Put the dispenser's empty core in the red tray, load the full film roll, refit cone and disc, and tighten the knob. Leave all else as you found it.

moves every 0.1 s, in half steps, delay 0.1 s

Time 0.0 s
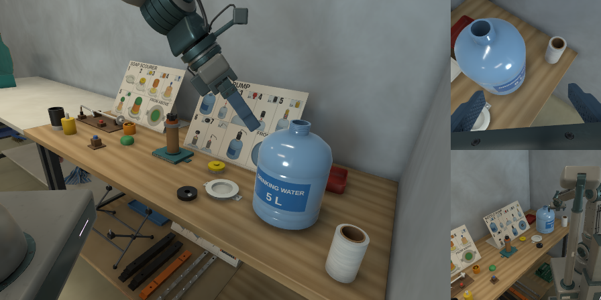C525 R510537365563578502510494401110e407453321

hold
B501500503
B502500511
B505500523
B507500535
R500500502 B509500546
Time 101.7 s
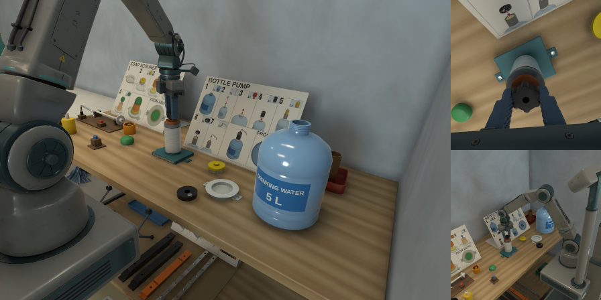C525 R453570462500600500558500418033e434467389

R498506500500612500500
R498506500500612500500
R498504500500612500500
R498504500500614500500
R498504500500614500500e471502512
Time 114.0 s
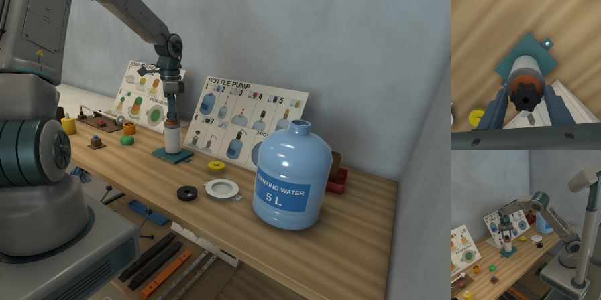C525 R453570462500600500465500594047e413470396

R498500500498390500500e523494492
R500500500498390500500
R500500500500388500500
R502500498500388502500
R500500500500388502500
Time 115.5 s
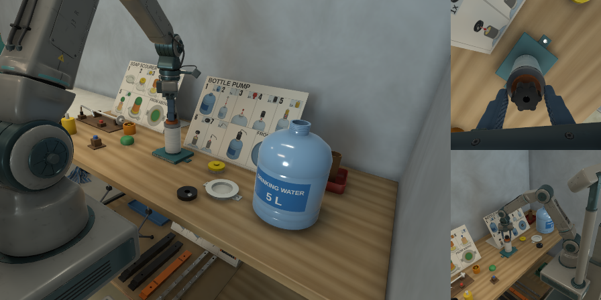C525 R453570462500600500524500403047e433467389

R500500500500460500500
hold
hold
R498500500500500500460
R500500500500500500460
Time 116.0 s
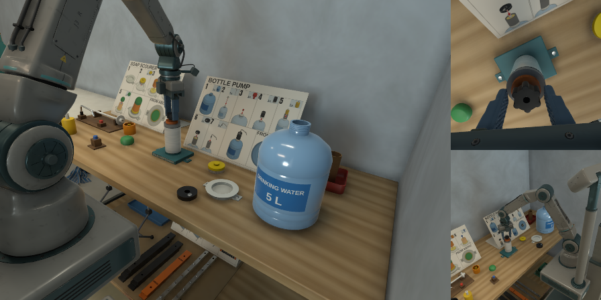C525 R453570462500600500558500418047e435467389

R500500500500500500460
R500500502500500500490
R500500502500502500490
R500500502500528500490
R500500500500572500500
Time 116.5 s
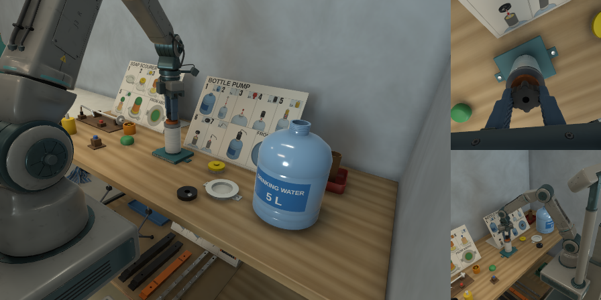C525 R453570462500600500556500417033e435467389

R500500500502602500500
R500500500500612500500
R500500500500612500500
R500500500500612500500
R500500500500612500500
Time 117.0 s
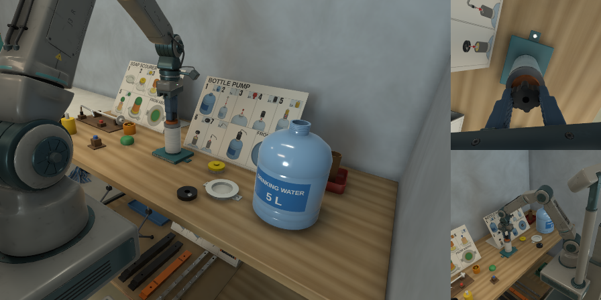C525 R453570462500600500469500405033e430467390

R500500500500612498500
R500500500500612498500e469502507
R498500500500612498500
R498500500500610498500
R498498500500610498500
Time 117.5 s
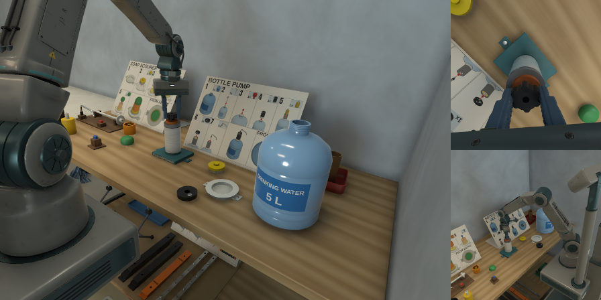C525 R453570462499600500403499476033e424468393

R498498500500612498500
R498498498500612498500e467506509
R498498498500612498500
R498498500500612498500
R498498500500612498500
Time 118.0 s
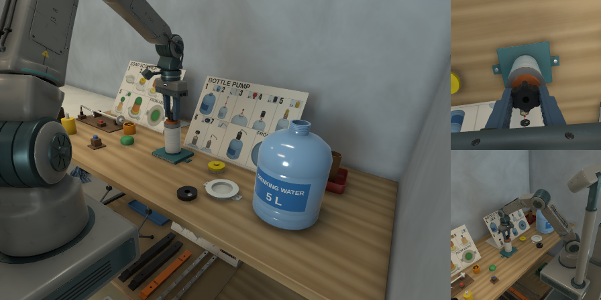C525 R454570462499600500428499569033e417469395

R498498500500610498500
R498498500500610498500e463510515
R498498500500612498500
R498498500500612498500
R498498500500612500500
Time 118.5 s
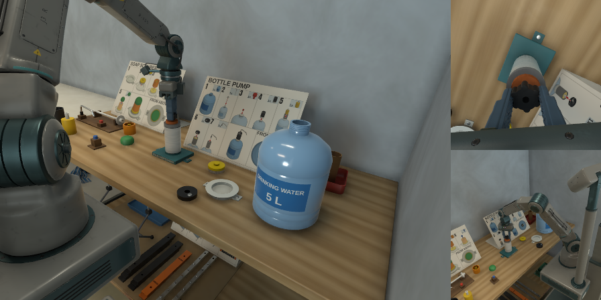C525 R454571462500600500519500598033e409471398

R496498500500612500500
R496498500500612500500
R496498502500612500500e458526519
R498498502500610500500
R498496502500582500500
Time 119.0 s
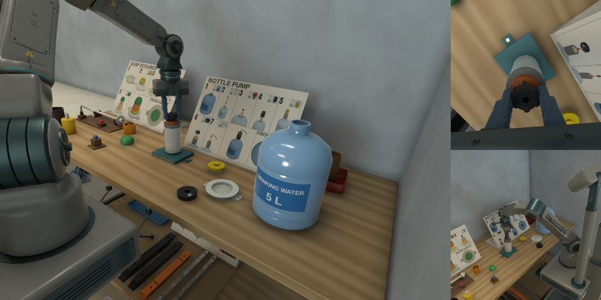C525 R454571462500600500593500536033e400476402

R498496502500540500500
hold
hold
R500500500500500500500
hold
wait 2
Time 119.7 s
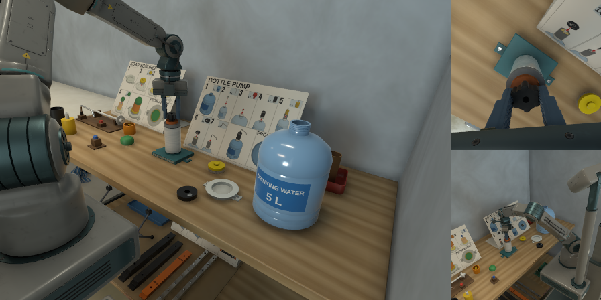C525 R454571462500600500600500508033e397479404

R498500500500498500514
hold
hold
hold
R502500500500496500500
R500498500500460500500
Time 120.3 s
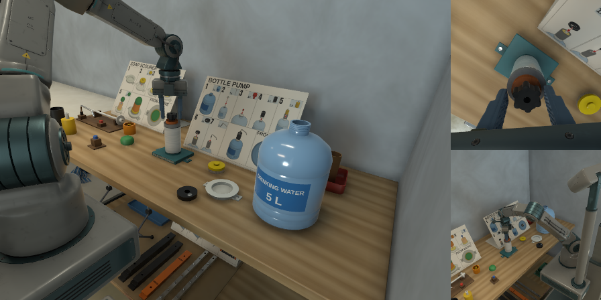C525 R453571462500600500600500509047e397479404

R500498500500418500500
R500496500500394500500
R500498500500388500500
R500500500500388500500
R502500500498388500500e529486488
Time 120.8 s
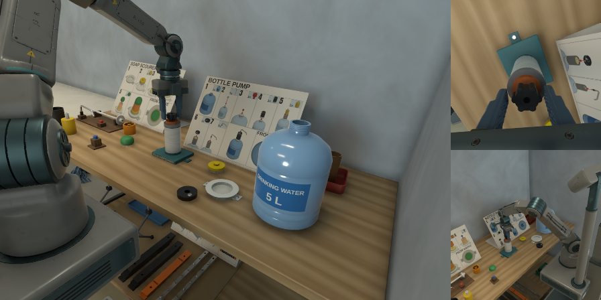C525 R453570462500600500571500570047e404474400

R502500500498390500500
R500500500500388500500
R500500500500388500500
R500498500500388500500
R500500500498390500500
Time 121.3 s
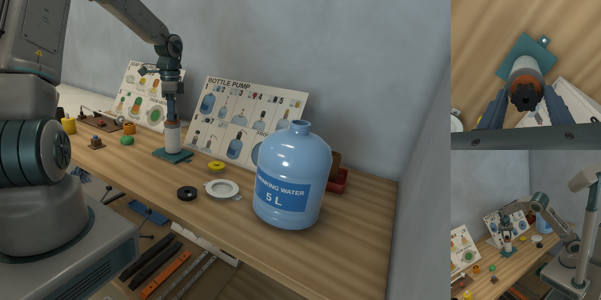C525 R453570462500600500478500598047e412470397

R500500498498390502500e525494490
R500500500500388502500
R500500500500388500500
R500498500500388500500
R500500500500388500500
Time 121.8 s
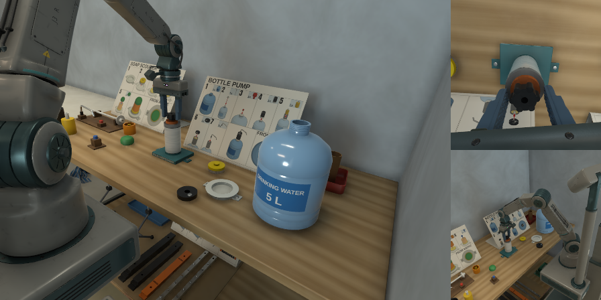C525 R453570462500600500406500534047e419469394

R500500500500390500500
R500500498500390500500
R500500500498388500500e518498496
R500500500498388500500
R500500500500388500500
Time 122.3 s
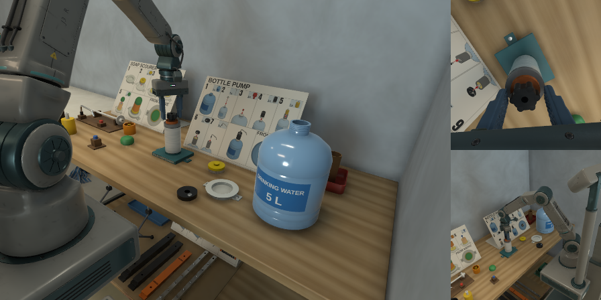C525 R453570462500600500421500439047e426467392

R502500500500390502500
R500500500500390502500
R498502500500388500500
R500500500500388500500e517500493
R500500500500394500500
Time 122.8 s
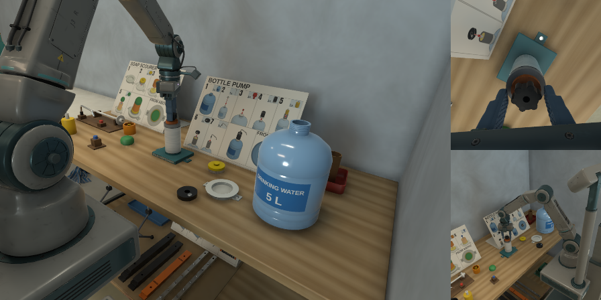C525 R453570462500600500509500400047e433467390

R500500500500428500500
hold
hold
R500500502500500500500
R500500500
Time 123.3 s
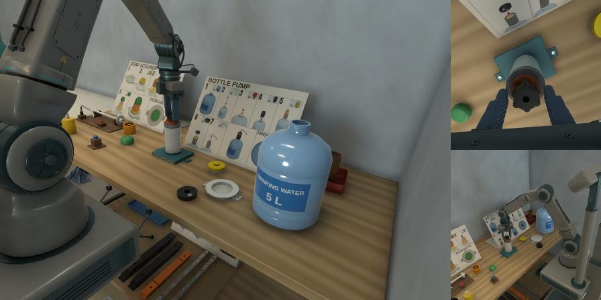C525 R453570462500600500558500418047e435467389

R500500500500500500460
R500500500500500500460
R500500500500500500466
hold
R500500502500506500500
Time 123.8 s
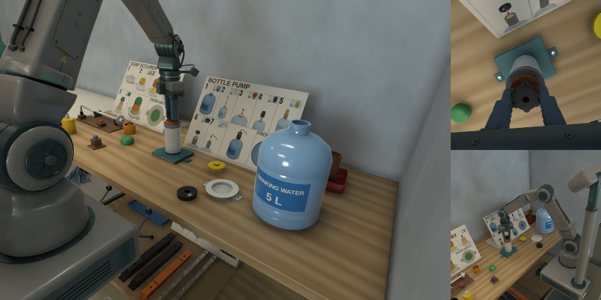C525 R453570462500600500558500419033e435467389

R500500502500542500500
R500500502502582500500
R500500502502606500500
R500500500502612500500
R500500500502612500500
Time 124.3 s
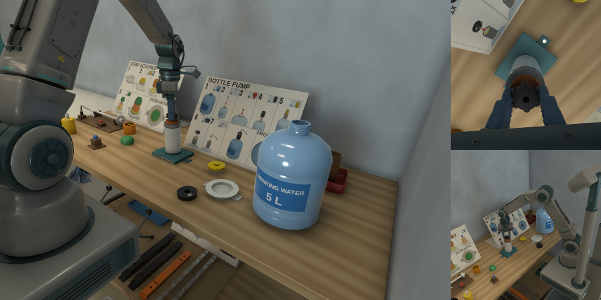C525 R453570462500600500503500400033e432467390

R500500500502612500500
R500500500502612500500
R500500500500612498500e469500509
R500500500500612498500
R500500500500612498500
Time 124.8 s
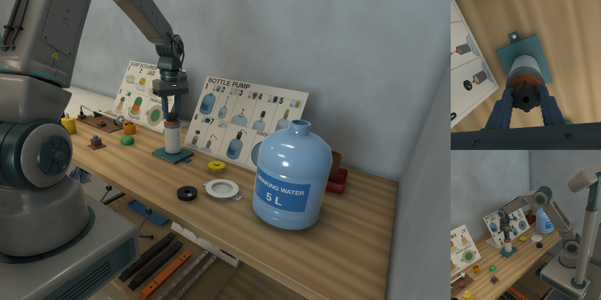C525 R453571462499600500417499444033e427468392

R498500500500612498500
R498500498500612498500
R498500498500612498500
R498500498500610498500e465506509
R498498498500610498500
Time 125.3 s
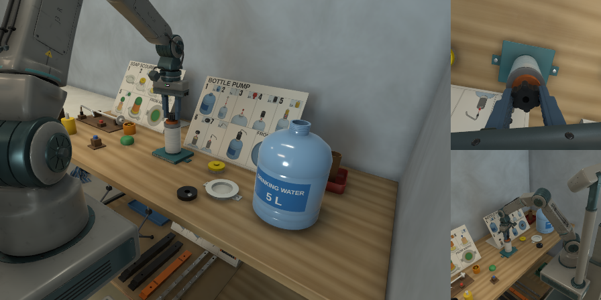C525 R454571462499600500409499541033e420468394

R498498498500612498500
R498498500500612498500
R498498500498612498500
R498498500498612498500
R498498500498612498500
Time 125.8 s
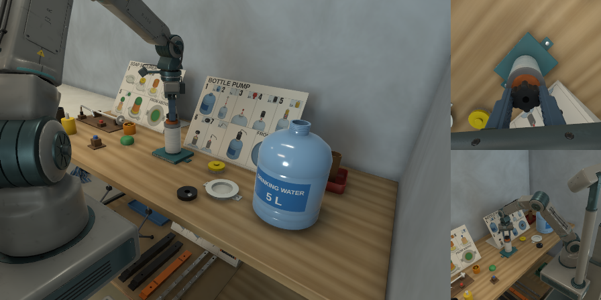C525 R454571462499600501485499599033e413470397

R496498500500610498500e460516517
R496498500500610500500
R496498500500612500500
R496498502500612500500
R498498502500612500500
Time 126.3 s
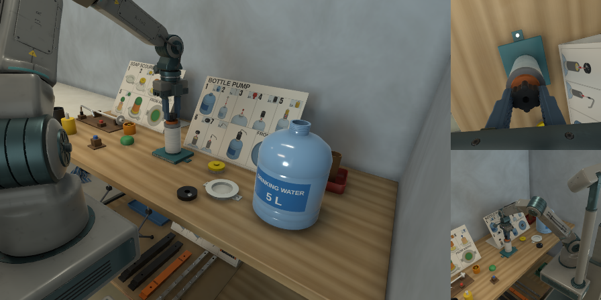C525 R454571462500600500576500565033e404474400

R498498502500606500500e460526519
R498498502500570500500
R498498502500530500500
hold
hold
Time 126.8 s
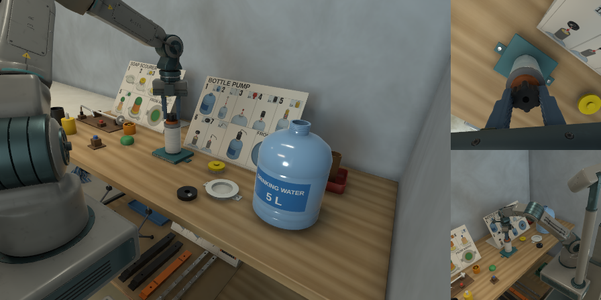C525 R454571462500600500600500508033e397479404

R500500500500500500500
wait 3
R500500500500498500514
hold
R500500500500500500500
hold
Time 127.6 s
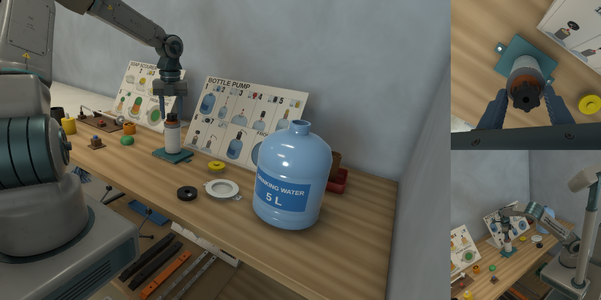C525 R453571462500600500600500509047e397479404

R500500500500498500500
R500500500500466500500
R498498500500424500500
R500496500500396500500
R500498500498388500500
R500500500498388500500
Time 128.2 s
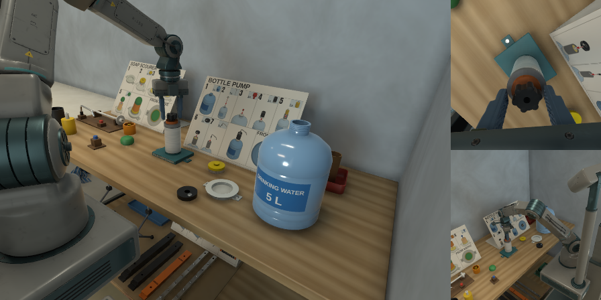C525 R453571462500600500586500551047e401476402

R500500500500390500500e529484486
R502498500500390500500
R500500500500388500500
R500500500500388502500
R500500500500388502500
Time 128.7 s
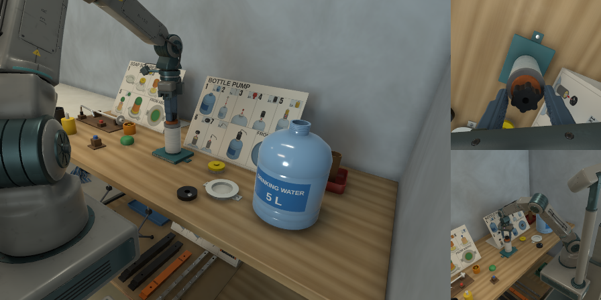C525 R453571462500600500503500600047e410471398

R500500500498388500500
R500500500500388500500
R500500500500390500500e523494490
R502500498500390500500
R500500500500388500500
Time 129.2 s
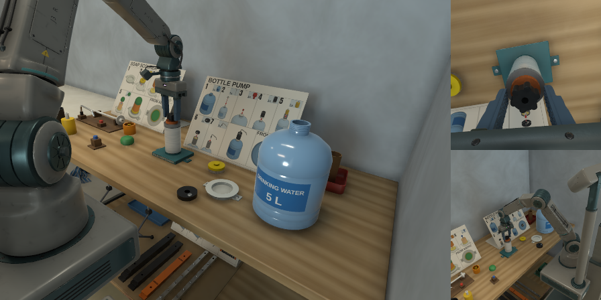C525 R453571462500600500417500556047e418469395

R500498500500388500500
R500500500498388500500
R500500500498388500500
R500500500500390500500e521498494
R500500500500390500500
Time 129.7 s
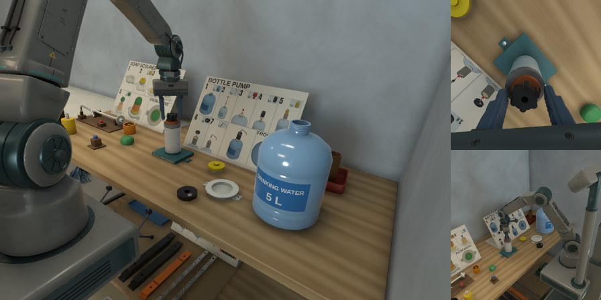C525 R453571462500600500409500459047e425468392

R498500500500388500500
R502500500500388500500
R502500498500388502500
R500500500500388500500
R500500500500390500500e518500496
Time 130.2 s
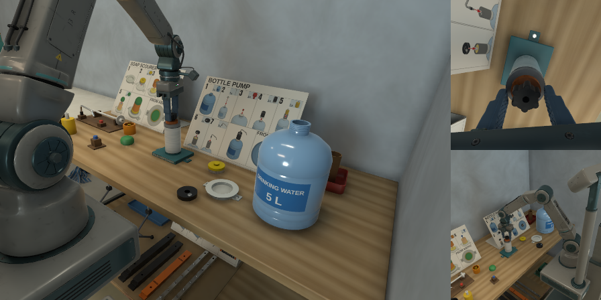C525 R453571462500600500486500401047e431467390

R500500500500390500500
R500500500500420500500
R500500500500464500500
hold
R500500500500500500500
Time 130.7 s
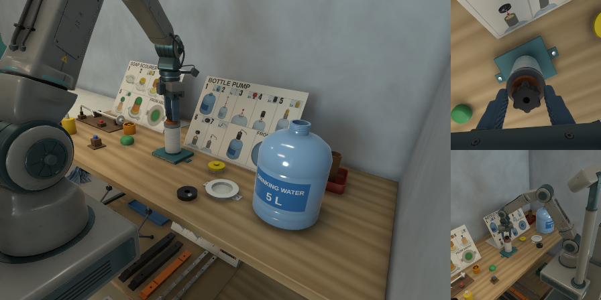C525 R453571462500600500558500418047e435467389

R502500500500500500460
R500500500500500500460
R500500500500500500461
hold
R498500500500502500500
R498500500500534500500
